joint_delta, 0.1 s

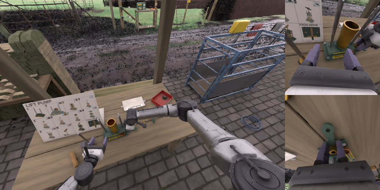R joints 52 40 -77 92 60 -68 5, 527 -194 804, 13 14 -98, -74 67 0, 24. L joints 61 32 -101 100 153 32 98, 548 8 884, 70 -64 -31, -67 -74 0, 68. Torso joints 373. Base. Camera 219 -53 1522, 50 -45 -74, -66 -75 0

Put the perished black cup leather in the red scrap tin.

R495503501515490495527477 B500500500
